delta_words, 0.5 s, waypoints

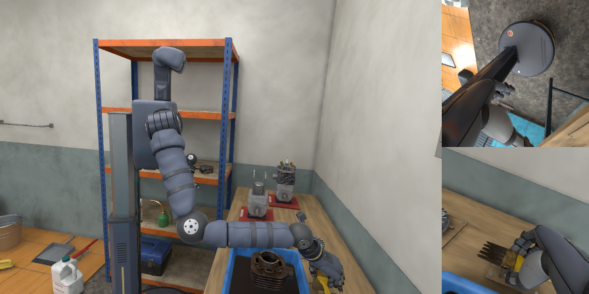R 363 530 622, 6 94 34, 98 0 -20, 35, tips 16 22 124, 21 72 125, 4 70 125, -12 67 122, -28 90 109. L -134 483 1114, 42 40 -81, 60 -80 -9, 96, tips 15 12 123, 21 -106 124, 4 -106 125, -13 -107 122, -28 -104 102. Base. Camera 602, 1 18 98, 100 -5 0

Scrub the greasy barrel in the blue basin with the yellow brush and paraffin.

R down 1 tipaway 0 close 18t505544480i500472491m501484494r500493498l500497501 B500500500
